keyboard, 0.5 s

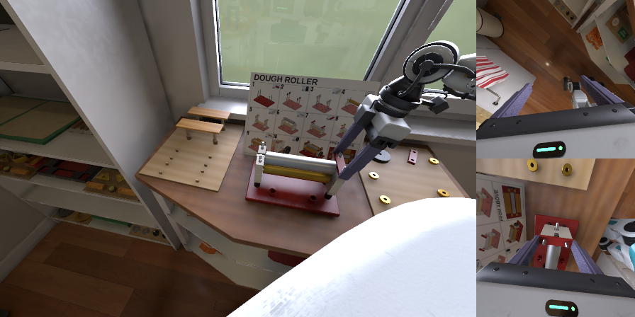R 283 358 343, -17 98 3, -21 0 -98, 83. L -439 300 1, 0 100 0, 80 0 61, 128. Head -30 45. Camera 1363, 0 71 71, 100 0 0

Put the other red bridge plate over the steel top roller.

R> d4 r5 w1 z15
